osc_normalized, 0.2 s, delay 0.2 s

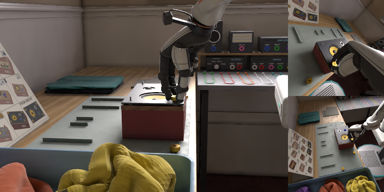R 447 94 135, 0 0 -100, 66 -75 0, 14, tips 21 49 176, 35 84 178, 9 84 177, -14 57 90, -30 56 81. Base. Camera 258 999 347, 29 -93 -23, -96 -29 -2

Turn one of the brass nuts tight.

[0.001, 0.003, -0.001, -0.005, 0.013, -0.282, 1.00, 0.000, -0.022, 0.017, 0.007, 0.013, 0.010, 0.002, 0.008, 0.007, -0.006, 0.006, -0.016, -0.004, 0.006, -0.015, 0.000, 0.000, 0.000]
